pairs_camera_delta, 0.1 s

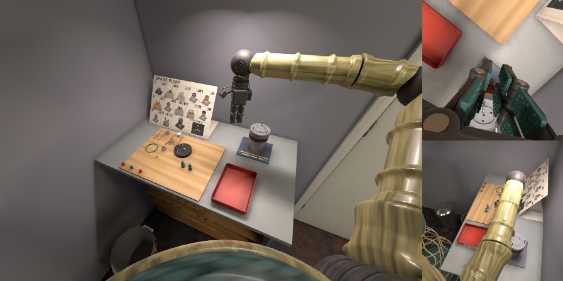R 112 -103 725, 0 74 68, 3 -68 74, 13. Base. Head -13 43. Camera 1522, 0 -73 -68

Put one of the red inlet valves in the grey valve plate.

position x=+59 y=-8 z=+2 rotation rx=-0.1 ry=+0.4 rz=-0.4 grip=-4 | base forward=+0 left=+0 turn_left=+0.0
